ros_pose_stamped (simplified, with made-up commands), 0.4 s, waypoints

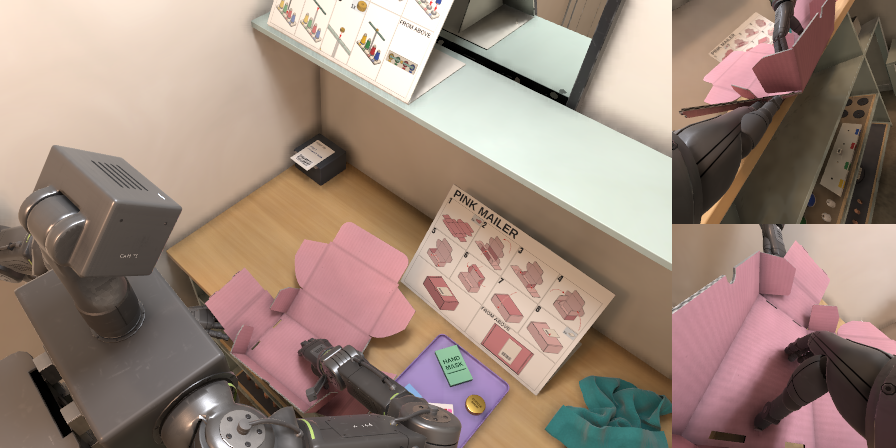R 355 4 864, 2 4 -100, 9 100 4, 81, tips 13 -10 103, 17 89 104, 4 83 106, -11 90 102, -24 88 86. L 225 241 838, 18 -11 -98, -85 49 -21, 24, tips 47 -87 62, 22 -119 81, 4 -129 86, -14 -119 85, -34 -103 72. Base. Camera 31 -454 2052, 42 49 -77, 76 -65 0
right_pose: {position: {x: 0.3551, y: 0.0043, z: 0.8639}, orientation: {x: 0.046, y: 0.999, z: 0.019, w: 0.007}}
right_gripper: {position: 0.0806}
right_thumb: {thumb_x: 0.0128, thumb_y: -0.0105, thumb_z: 0.1033}
right_index: {index_x: 0.0172, index_y: 0.0894, index_z: 0.1039}
right_middle: {middle_x: 0.0045, middle_y: 0.0833, middle_z: 0.1061}
right_ring: {ring_x: -0.0109, ring_y: 0.0900, ring_z: 0.1020}
right_little: {little_x: -0.0237, little_y: 0.0880, little_z: 0.0856}
left_pose: {position: {x: 0.2251, y: 0.2412, z: 0.8381}, orientation: {x: -0.499, y: 0.860, z: -0.092, w: 0.049}}
left_gripper: {position: 0.0242}
left_thumb: {thumb_x: 0.0468, thumb_y: -0.0874, thumb_z: 0.0623}
left_index: {index_x: 0.0221, index_y: -0.1193, index_z: 0.0813}
left_middle: {middle_x: 0.0039, middle_y: -0.1290, middle_z: 0.0857}
left_ring: {ring_x: -0.0143, ring_y: -0.1190, ring_z: 0.0854}
left_little: {little_x: -0.0336, little_y: -0.1032, little_z: 0.0719}
base: {forward: 0.0000, left: 0.0000, turn_left: 0.000}

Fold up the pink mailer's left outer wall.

right_pose: {position: {x: 0.3543, y: 0.0037, z: 0.8551}, orientation: {x: 0.046, y: 0.999, z: -0.001, w: -0.001}}
right_thumb: {thumb_x: 0.0126, thumb_y: -0.0102, thumb_z: 0.1036}
right_index: {index_x: 0.0171, index_y: 0.0894, index_z: 0.1039}
right_middle: {middle_x: 0.0028, middle_y: 0.0929, middle_z: 0.1047}
right_ring: {ring_x: -0.0109, ring_y: 0.0898, ring_z: 0.1021}
right_little: {little_x: -0.0238, little_y: 0.0885, little_z: 0.0853}
left_pose: {position: {x: 0.2304, y: 0.2381, z: 0.8282}, orientation: {x: -0.496, y: 0.844, z: -0.177, w: 0.103}}
left_gripper: {position: 0.0248}
left_thumb: {thumb_x: 0.0462, thumb_y: -0.0873, thumb_z: 0.0623}
left_index: {index_x: 0.0222, index_y: -0.1203, index_z: 0.0803}
left_middle: {middle_x: 0.0034, middle_y: -0.1288, middle_z: 0.0855}
left_ring: {ring_x: -0.0145, ring_y: -0.1214, ring_z: 0.0820}
left_little: {little_x: -0.0336, little_y: -0.1035, little_z: 0.0720}
base: {forward: -0.0002, left: 0.0000, turn_left: 0.000}
